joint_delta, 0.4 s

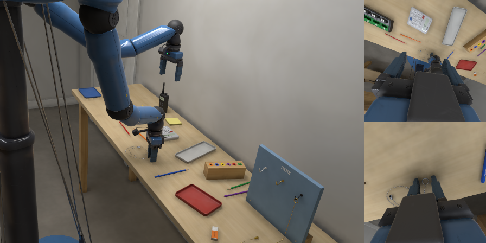R joints -18 15 57 0 -72 43, 479 -86 12, 0 0 -100, -42 -91 1, 32. L joints -20 47 68 0 -115 20, 637 14 365, 0 0 -100, 0 -100 0, 94. Torso joints 845. Base. Camera -538 -1138 912, 68 60 -43, 70 -70 12

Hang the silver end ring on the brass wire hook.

R500500500500500500496 B500500500
